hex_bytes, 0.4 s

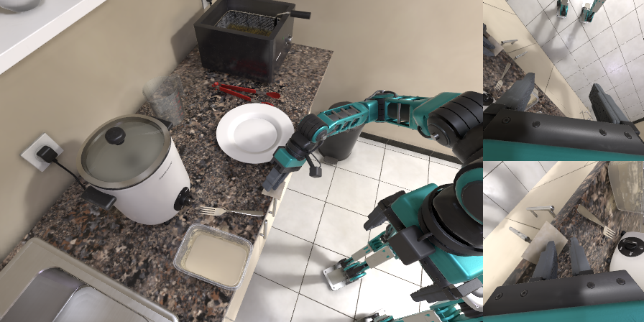R 49 684 371, -52 76 -38, -62 -65 -45, 25. L 203 396 95, 0 100 0, 36 0 -93, 94. Camera 709, -5 83 56, 100 6 0

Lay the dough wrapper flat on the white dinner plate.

84175A6F5800800800BA5800800800800800800000
